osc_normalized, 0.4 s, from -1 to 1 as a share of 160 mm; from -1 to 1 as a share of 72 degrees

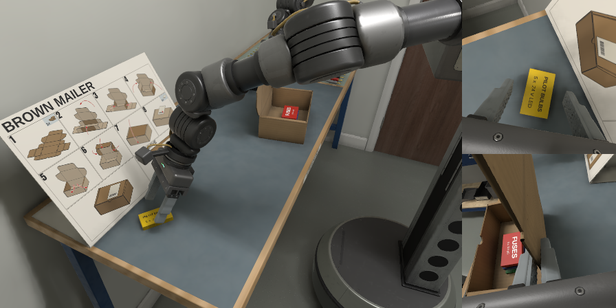R 548 -11 136, -9 82 -57, 99 11 0, 7. L 670 567 44, 35 37 -86, 72 -69 0, 69. Base. Camera 339 984 566, 27 -75 -60, -94 -33 -1

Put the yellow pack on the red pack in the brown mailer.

[0.000, 0.000, 0.000, 0.000, 0.000, 0.000, 0.99, 0.008, -0.013, -0.134, 0.000, 0.000, 0.000, -0.10, 0.000, 0.000, 0.000]
